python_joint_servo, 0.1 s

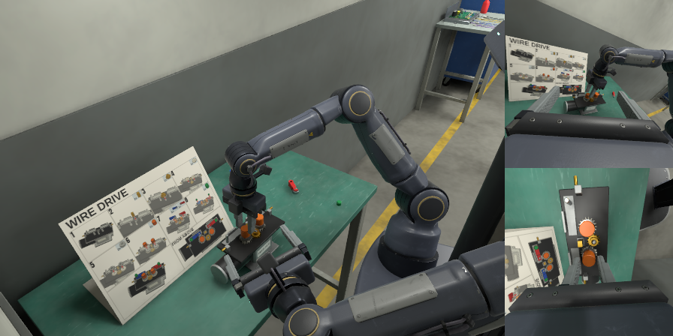R joints -21 45 17 74 150 -76 152, 496 18 954, 0 0 -100, -96 27 0, 32. L joints 28 -17 -6 121 64 72 84, 371 236 1144, 65 -73 -21, -68 -68 26, 110. Torso joints 449. Base. Camera 196 664 1664, 32 -75 -59, -93 -38 -2
right.servo_j([-0.374, 0.793, 0.302, 1.300, 2.626, -1.324, 2.651])
right.gripper.move(0.032)
left.servo_j([0.484, -0.305, -0.105, 2.116, 1.119, 1.251, 1.461])
left.gripper.move(0.110)
torso.move(0.449)
base.move(0.000, 0.000, 0.000)

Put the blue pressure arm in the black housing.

right.servo_j([-0.355, 0.775, 0.311, 1.259, 2.626, -1.379, 2.584])
